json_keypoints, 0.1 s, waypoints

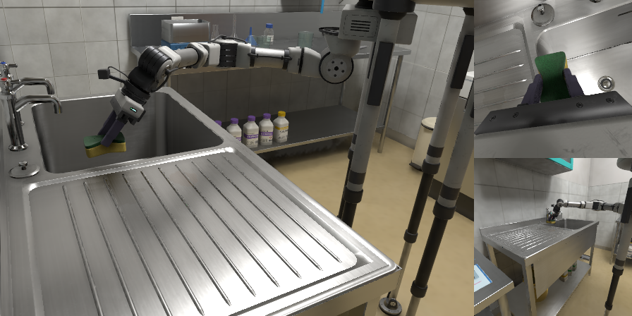R 749 529 962, 46 40 -80, 66 -75 1, 43. Camera 187 1317 1368, 24 -87 -44, -96 -29 4
{"arm": {"points": [693.8, 481.6, 1057.7, 727.8, 552.8, 962.0, 769.5, 505.6, 962.4]}}

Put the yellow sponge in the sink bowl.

{"arm": {"points": [751.7, 433.7, 1053.9, 786.6, 501.1, 956.0, 825.3, 453.7, 956.4]}}
